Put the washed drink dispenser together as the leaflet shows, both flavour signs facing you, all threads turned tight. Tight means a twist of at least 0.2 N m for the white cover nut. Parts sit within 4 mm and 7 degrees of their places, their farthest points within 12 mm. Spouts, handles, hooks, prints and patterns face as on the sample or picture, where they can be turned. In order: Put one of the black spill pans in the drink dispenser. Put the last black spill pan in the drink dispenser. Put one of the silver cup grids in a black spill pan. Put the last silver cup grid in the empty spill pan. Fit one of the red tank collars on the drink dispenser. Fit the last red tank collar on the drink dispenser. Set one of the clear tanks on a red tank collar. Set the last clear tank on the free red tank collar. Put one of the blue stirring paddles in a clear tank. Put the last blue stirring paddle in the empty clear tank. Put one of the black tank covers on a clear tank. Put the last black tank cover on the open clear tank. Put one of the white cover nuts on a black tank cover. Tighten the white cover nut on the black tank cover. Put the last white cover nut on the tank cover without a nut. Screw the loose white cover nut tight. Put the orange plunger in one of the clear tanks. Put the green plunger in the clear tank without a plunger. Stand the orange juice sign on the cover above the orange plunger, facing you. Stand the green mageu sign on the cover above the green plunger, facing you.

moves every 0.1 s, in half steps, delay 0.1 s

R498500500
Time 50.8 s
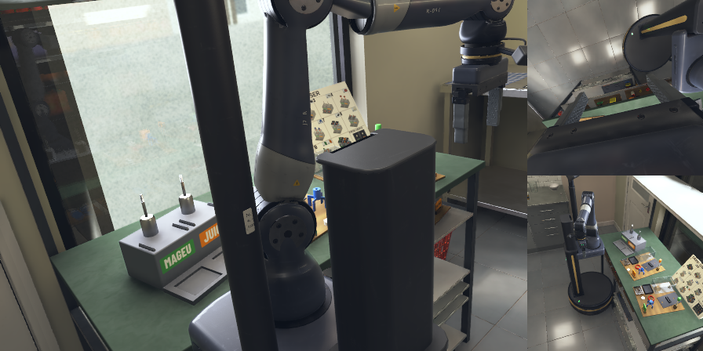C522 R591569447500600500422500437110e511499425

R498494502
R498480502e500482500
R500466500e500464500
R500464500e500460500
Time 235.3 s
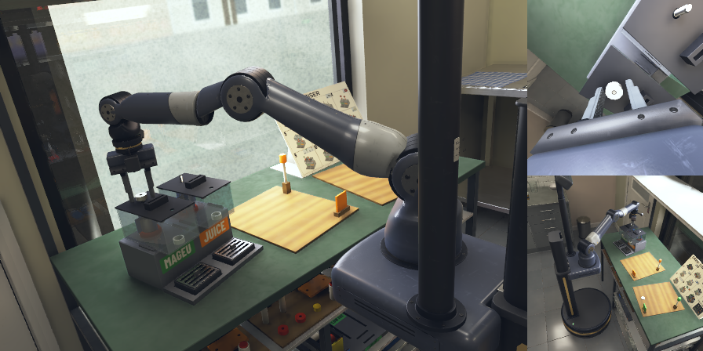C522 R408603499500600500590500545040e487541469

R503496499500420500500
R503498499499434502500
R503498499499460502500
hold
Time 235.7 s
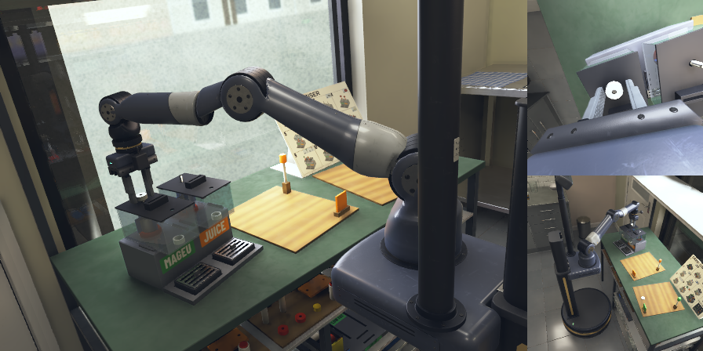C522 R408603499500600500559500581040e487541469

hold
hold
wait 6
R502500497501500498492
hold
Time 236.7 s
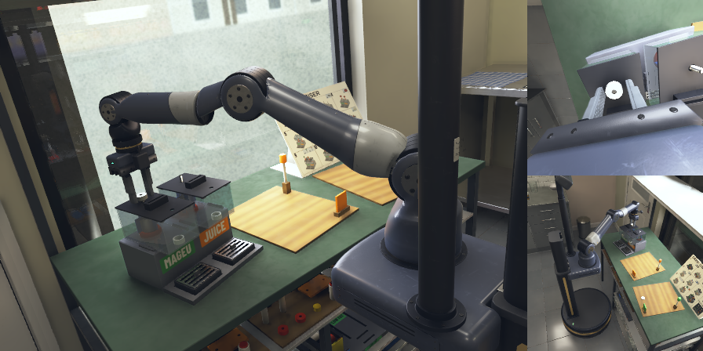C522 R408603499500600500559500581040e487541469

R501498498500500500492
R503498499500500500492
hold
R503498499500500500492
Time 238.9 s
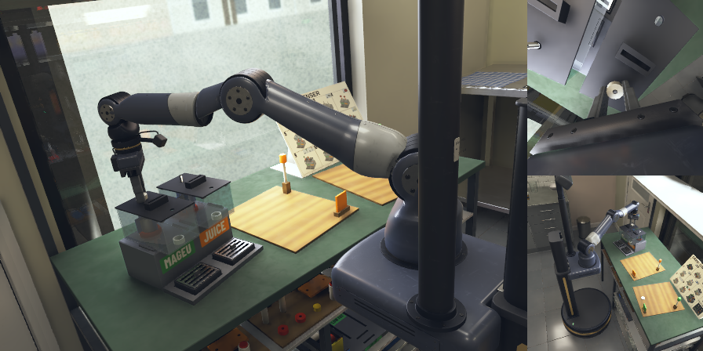C522 R408603499500600500498500400028e487541468

R503500499500608500500
R503500499500608500500
R503500499502608501500
R503500499502608501500
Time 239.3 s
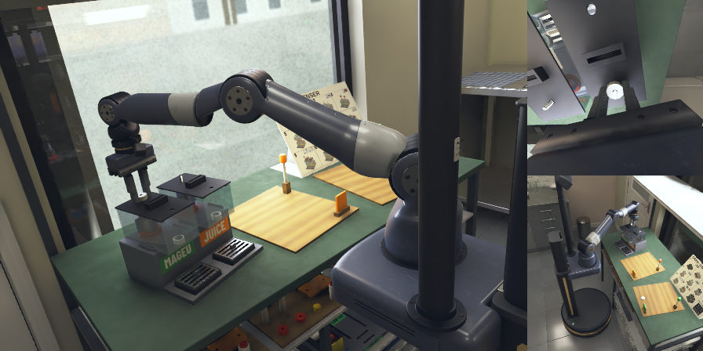C522 R408603499500600500427500432028e487541468

R503500499500608500500
R503500499500606500500
R503500499500608500500
R504500501500610500500
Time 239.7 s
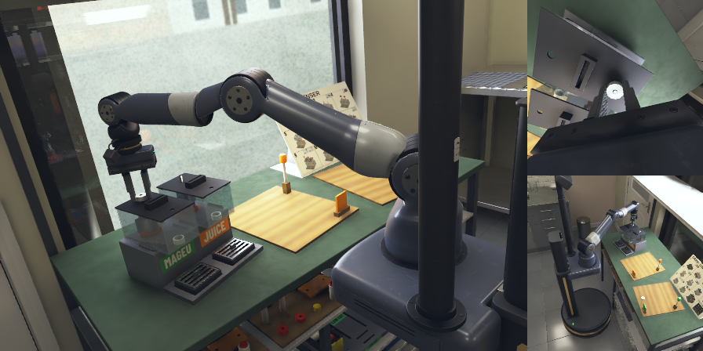C522 R408603499500600500400500496028e487541468

R504500501500610500500
R504500501500608500500
R504500501500606500500
R503500499500596500500
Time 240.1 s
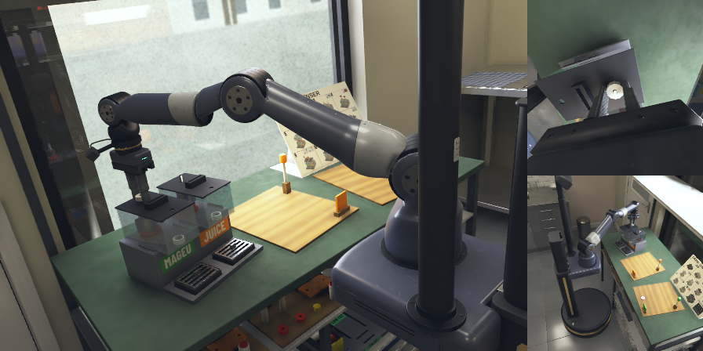C522 R408603499500600500435500576028e487541468

R503500499500580500500
R503500499500546500500
R504500501500518500500
hold
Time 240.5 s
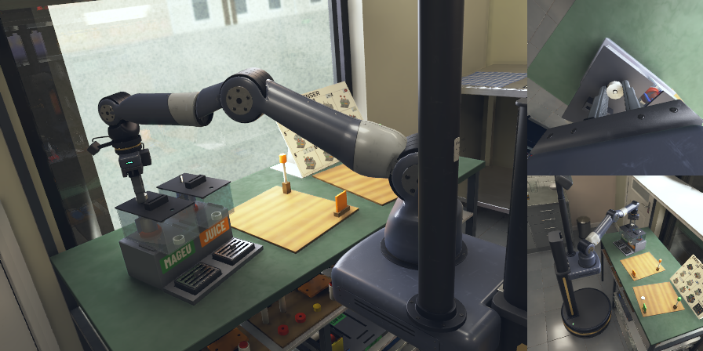C522 R408603499500600500476500597028e487541469

hold
R504500501500498500513
hold
R503498499
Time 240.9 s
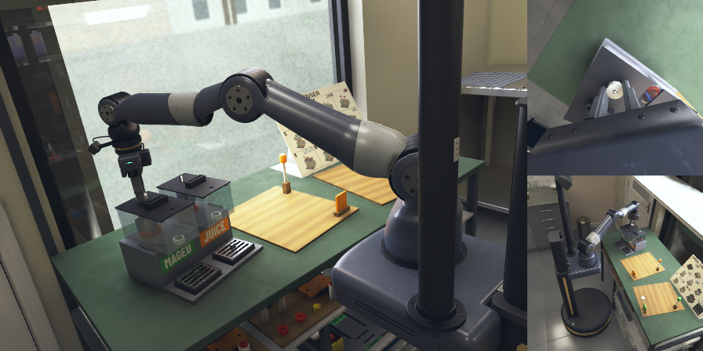C522 R408603499500600500478500597036e487541469

hold
R503498499500496500500
R503498499500470500500
R503498499500438500500
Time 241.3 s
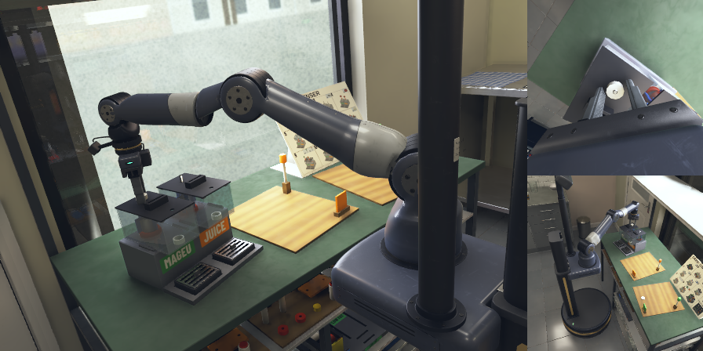C522 R408603499500600500474500596041e487541469

R503498499500414500500
R503498499500402500500
R503496499500398500500
R503496499500396500500
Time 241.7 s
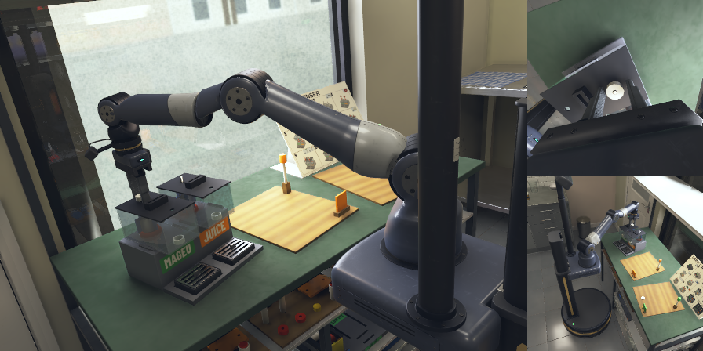C522 R408603499500600500421500561041e487542468

R504498501500396500500
R504498501500396500500
R503498499499396502500
R503498499500394500500
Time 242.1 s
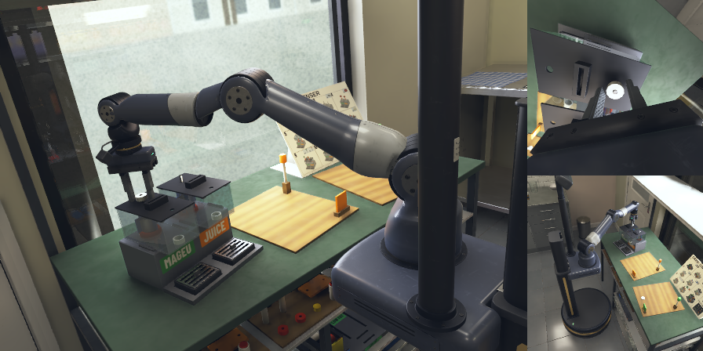C522 R408603499500600501401500488041e487541468

R503498499500396500500
R503498499500396500500
R504498501500396500500
R503498499500396500500
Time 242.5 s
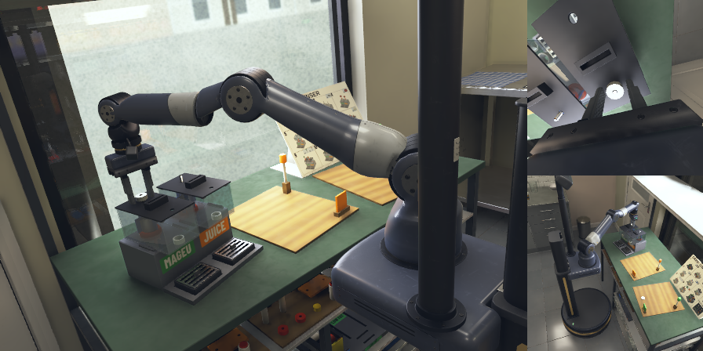C522 R408603499500600501438500421041e487541468

R503498499500398500500
R503498499500396500500
R503496499500396500500
R503496499500396500500
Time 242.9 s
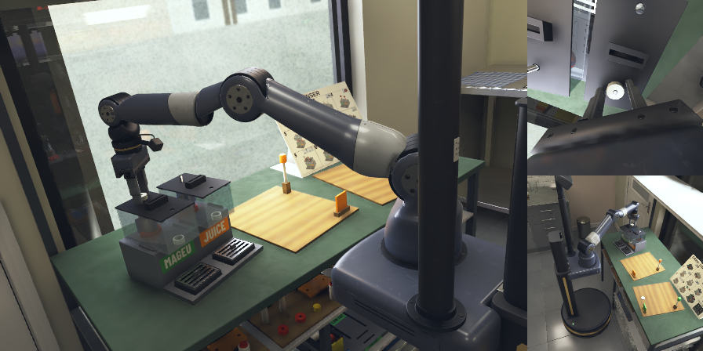C522 R408603499500600500511500401041e487541468

R503498499500396500500
R503500499500396500500
R504498501500396500500
R504498501500396500500
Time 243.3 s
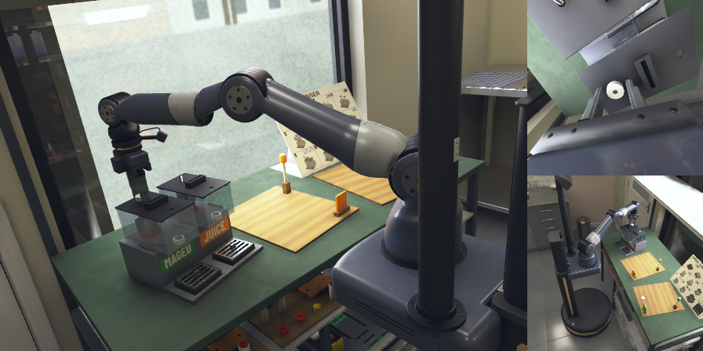C522 R408603499500600500577500437041e487541468

R503498499500396500500
R503498499500396500500
R503498499500408500500
R503498499500424500500
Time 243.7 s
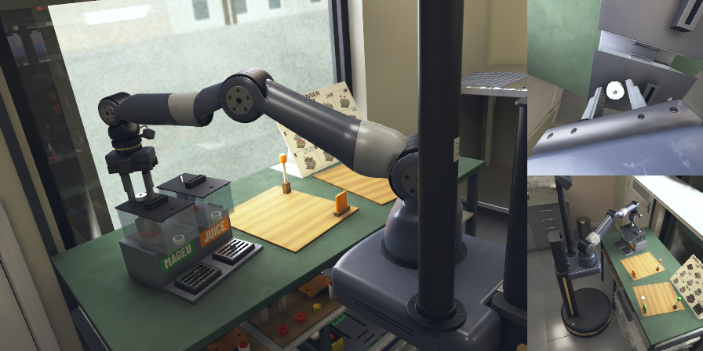C522 R408603499500600500600500499041e487541469

R503498499500456500500
R504498498500484500500
hold
R503498499500500500492
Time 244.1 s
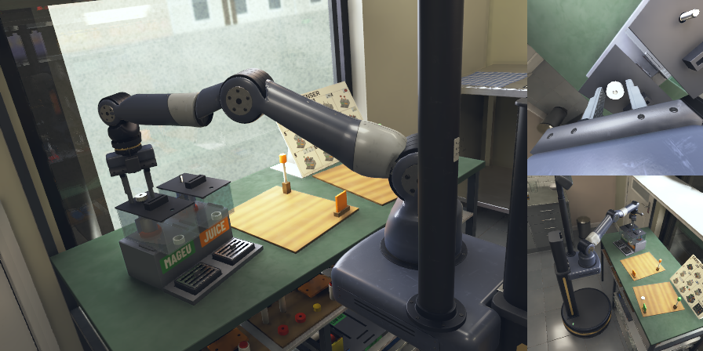C522 R408603499500600500594500535041e487541468

hold
R504498501500502500492
hold
R503496499502500501492
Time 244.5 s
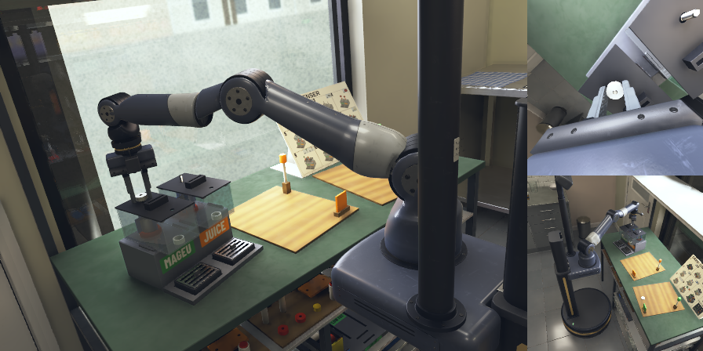C522 R408603499501600500594499535028e487542468

hold
R503496499500504500492
R503496499499530502500
R503496499499562502500
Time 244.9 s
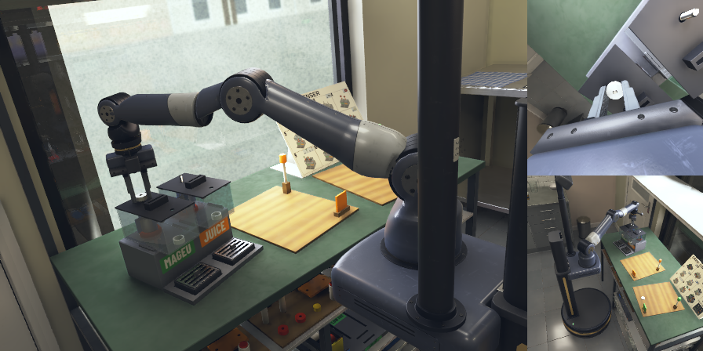C522 R408603499501600500595499531027e487541468

R503498499500586500500
R503498499502598501500
R503498499502604501500
R504498501500604500500
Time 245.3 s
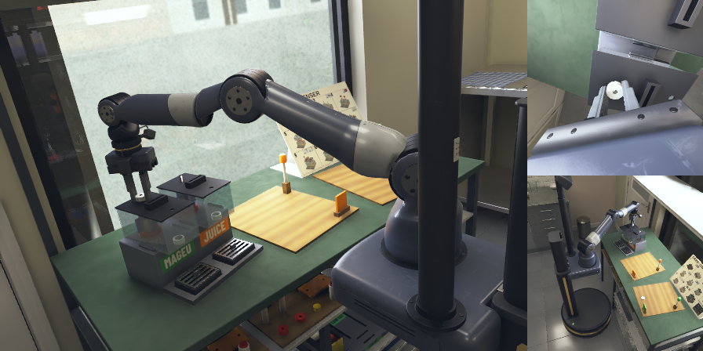C522 R408603499500600500595500467027e487541468

R504498501502604501500
R504498501502604501500
R504498501502606501500
R504498501502604501500
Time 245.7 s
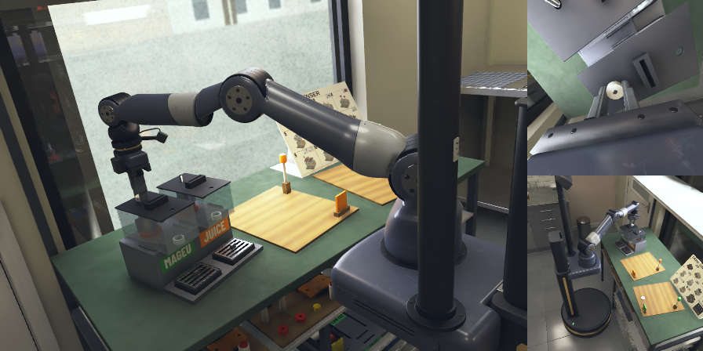C522 R408603499500600500545500410027e487541468

R504498501500604500500
R503498499500604500500
R503498499500606500500
R503498499500604500500
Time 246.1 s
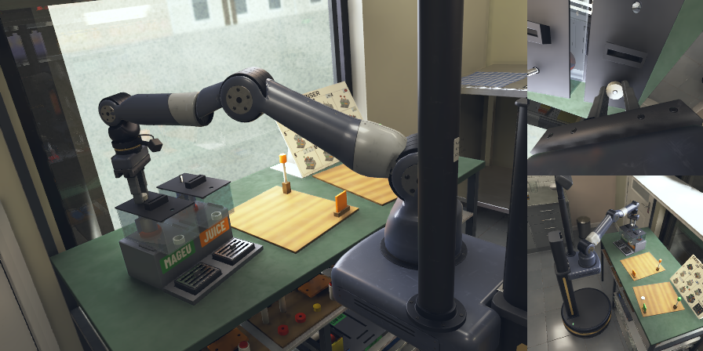C522 R408603499500600500469500405027e487541468

R504498501501604498500
R504498501501602498500
R504498501500604500500
R504498501501604498500
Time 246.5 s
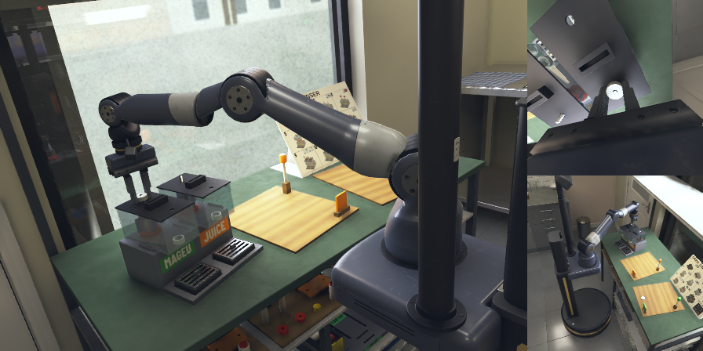C522 R408603499500600500411500454027e487541469

R503498499501604498500
R503498499500604500500
R503498499500604500500
R503498499500604500500
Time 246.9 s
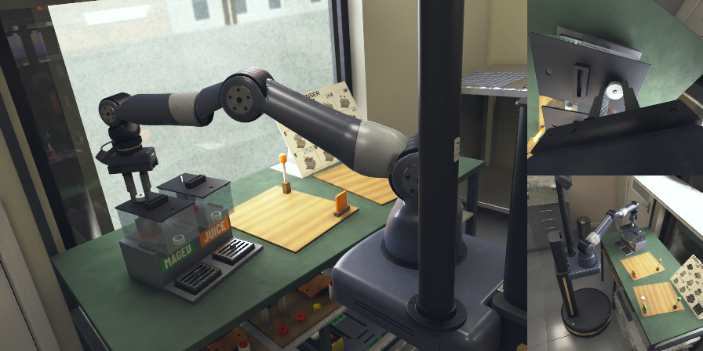C522 R408603499500600500402500521027e487541468

R503498499500604500500
R503498499500602500500
R503498499500594500500
R503498499500578500500
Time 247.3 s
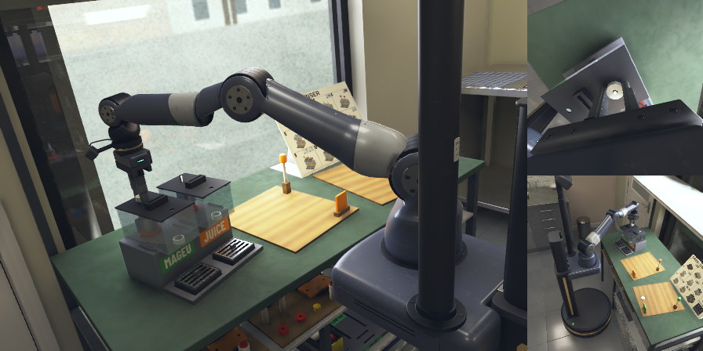C522 R408603499500600500451500587027e487541468

R503498499500544500500
R503498499500516500500
hold
hold
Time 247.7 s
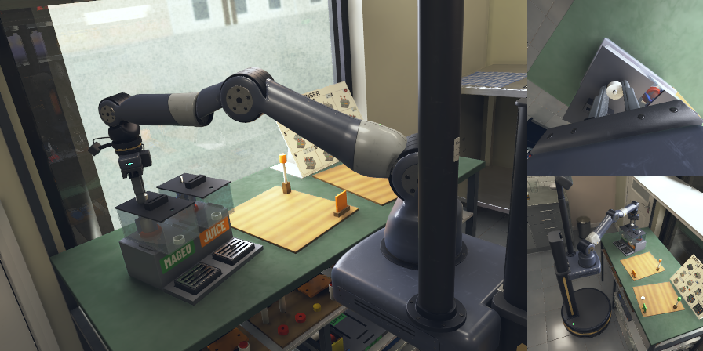C522 R408603499500600500478500598027e487541468

R503498499500498500514
hold
hold
hold
